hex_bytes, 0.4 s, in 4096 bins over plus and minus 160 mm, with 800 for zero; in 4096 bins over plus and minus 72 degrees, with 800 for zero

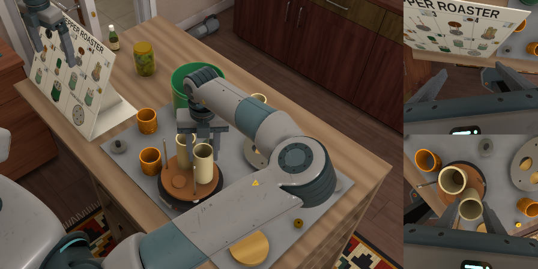R -3 879 700, 0 100 0, 100 0 4, 56. L -451 759 998, 0 100 0, 84 0 -54, 128. Base. Camera 1056, -1 75 66, 100 1 0

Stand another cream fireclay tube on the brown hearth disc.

8047FF8438008008009A2800800800800800800000800800800
